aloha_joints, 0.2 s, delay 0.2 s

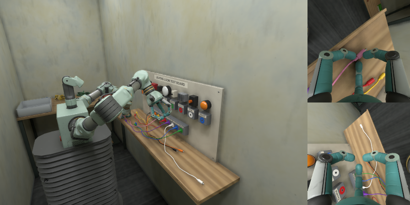R joints 157 56 -130 103 -138 132 42, 444 -476 284, 30 -51 -81, -41 70 -59, 22, tips 0 -19 133, 16 9 133, -16 10 132. L joints 109 34 -116 111 -141 132 113, 459 298 8, 0 59 -81, 1 81 59, 20, tips 0 19 133, 15 -8 132, -17 -9 132. Torso joints 216. Base. Camera 5 -1182 640, 44 84 -31, 88 -48 -4
[1.894, 0.602, -2.028, 1.945, -2.455, 2.309, 1.981, 0.14, 0.000, 0.019, 0.133, 0.015, -0.008, 0.132, -0.017, -0.009, 0.132, 2.746, 0.970, -2.268, 1.805, -2.415, 2.298, 0.727, 0.15, 0.000, -0.019, 0.133, 0.016, 0.009, 0.133, -0.016, 0.010, 0.132, 0.216, 0.000, 0.000, 0.000]

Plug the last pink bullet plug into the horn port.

[1.888, 0.604, -2.030, 1.948, -2.459, 2.306, 1.986, 0.12, 0.000, 0.014, 0.133, 0.012, -0.007, 0.133, -0.012, -0.008, 0.133, 2.745, 0.969, -2.267, 1.804, -2.415, 2.298, 0.727, 0.15, 0.000, -0.019, 0.133, 0.017, 0.010, 0.132, -0.017, 0.010, 0.132, 0.216, 0.000, 0.000, 0.001]
